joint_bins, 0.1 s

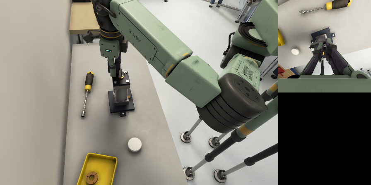R joints -66 105 74 104 71 102 -40, 679 92 163, -1 0 -100, -3 -100 0, 6. Torso joints 602. Base. Camera 575 513 584, 1 -63 -78, -99 -11 8

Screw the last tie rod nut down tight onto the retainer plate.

126 133 131 128 124 122 86 33 128 128 128 128
